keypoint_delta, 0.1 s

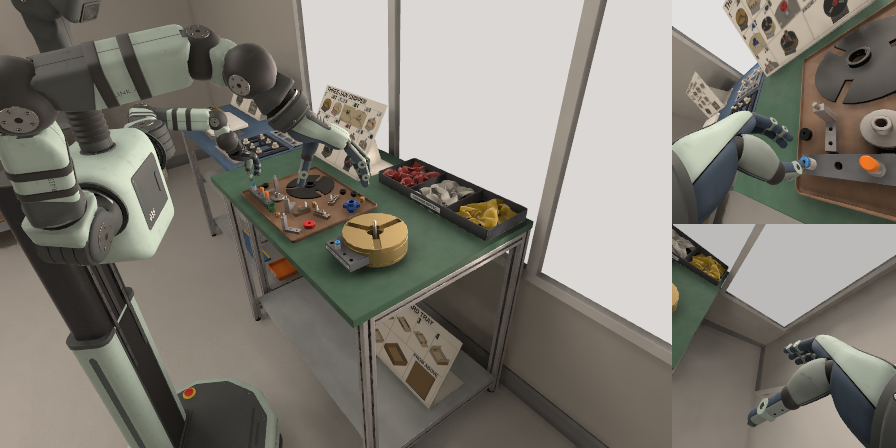R -29 304 603, 0 100 0, 100 0 6, 81, tips 13 -10 103, 18 89 104, 3 89 105, -11 90 102. L -356 680 1421, 2 100 0, -29 0 -96, 28, tips 13 -19 104, 20 -60 105, 6 -60 105, -9 -34 55. Base. Camera 762, -4 54 84, 100 7 0

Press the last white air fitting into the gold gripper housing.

R500500500 L500514501499500495501500504t500501500i500500500m500500500r500500500 B500500500
